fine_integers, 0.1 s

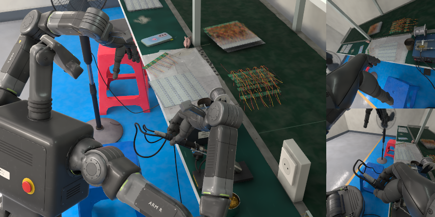R 305 -321 185, -32 46 -83, 76 65 7, 18, tips 16 29 124, 21 62 125, 4 61 126, -12 59 121, -28 57 109. L 430 -75 291, 0 0 -100, -100 0 0, 96, tips 15 12 123, 21 -106 124, 4 -106 125, -13 -107 122, -28 -104 102. Camera -507 -830 999, 67 44 -59, 53 -85 -4
30502,-32116,18503,-10603,-23766,-4104,1765,1593,2866,12438,2086,6201,12528,410,6062,12553,-1190,5921,12126,-2782,5734,10899,43021,-7509,29077,-22188,22212,46,9600,1502,1197,12309,2112,-10564,12424,397,-10617,12530,-1256,-10691,12154,-2817,-10436,10223

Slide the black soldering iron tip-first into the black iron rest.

31140,-33557,18207,-10117,-23597,-4333,299,1571,5466,11531,2023,4856,12081,450,5282,12241,-1183,5617,12024,-2748,5811,10945,43014,-7502,29086,-22191,22212,54,9600,1502,1196,12309,2112,-10564,12424,397,-10617,12530,-1256,-10692,12153,-2816,-10436,10223
